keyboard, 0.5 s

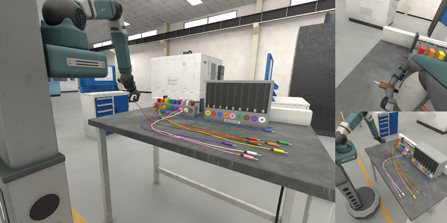R -261 166 1142, -36 88 30, 66 1 75, 1, tips 18 34 106, 19 56 108, 7 45 63. Base. Camera 260, 0 20 98, 100 0 0

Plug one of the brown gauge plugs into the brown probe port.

> d81 r12 s19 k3 e16 j8 x1
